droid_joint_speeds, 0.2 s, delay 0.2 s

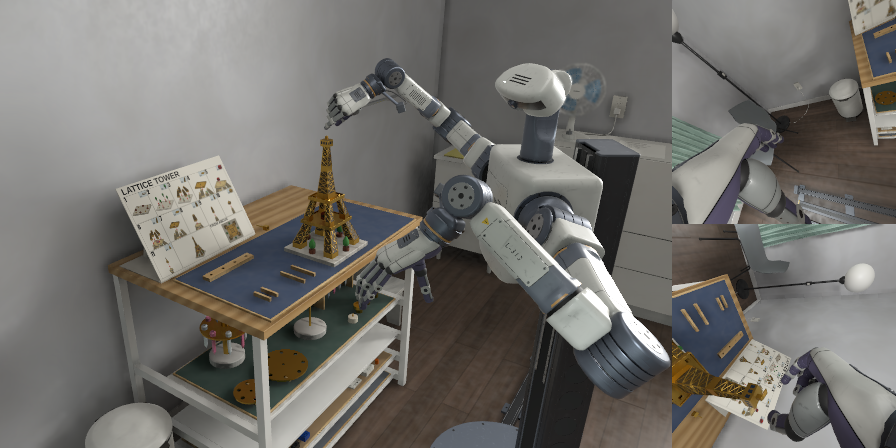R joints 121 83 -82 111 90 -72 -39, 510 -417 428, 57 -41 -71, 58 81 0, 24, tips 14 19 124, 15 74 125, 6 43 74, -10 40 64, -21 39 59. L joints 19 81 16 131 82 -94 39, 405 363 299, 0 0 -100, -100 0 0, 96, tips 15 12 123, 21 -106 124, 4 -106 125, -13 -107 122, -28 -104 102. Torso joints 657. Base. Camera 530 1212 806, -2 -92 -40, -100 1 1

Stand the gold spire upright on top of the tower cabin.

[0.00, 0.00, 0.00, 0.00, 0.00, 0.00, 0.01, 0.74, 0.000, 0.000, 0.000, 0.000, 0.000, 0.000, 0.000, 0.000, 0.000, 0.000, 0.000, 0.005, 0.000, 0.000, 0.000, -0.01, -0.02, 0.01, 0.00, -0.01, -0.01, -0.01, 0.00, 0.000, 0.000, 0.000, 0.000, 0.000, 0.000, 0.000, 0.000, 0.000, 0.000, 0.000, 0.000, 0.000, 0.000, 0.000, 0.000, 0.000, 0.000, 0.00]
